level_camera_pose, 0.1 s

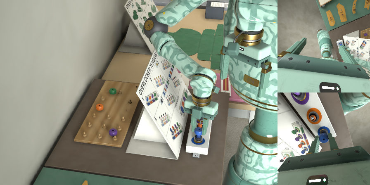R 213 1000 1348, 0 100 0, 88 0 -47, 30. L 264 612 1025, 0 100 0, -66 0 75, 110. Base. Camera 1080, 0 53 85, 100 1 0
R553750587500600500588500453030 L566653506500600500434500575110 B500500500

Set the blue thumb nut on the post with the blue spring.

R553750587500600500551500414021
